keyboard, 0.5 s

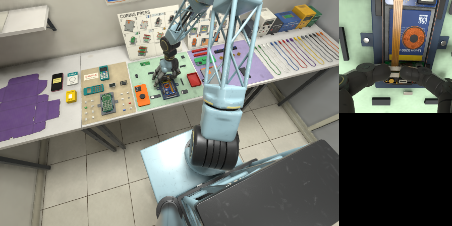R -7 798 678, -4 100 -2, -96 -4 -27, 13, tips 0 -20 159, 30 100 175, 0 17 160, -30 99 175. Base. Camera 832, 0 89 46, 100 0 0

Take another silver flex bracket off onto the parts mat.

> a54 r8 w16 x13 thumb 0 -2 1 index 0 5 -4 middle 0 3 1 ring 0 5 -3
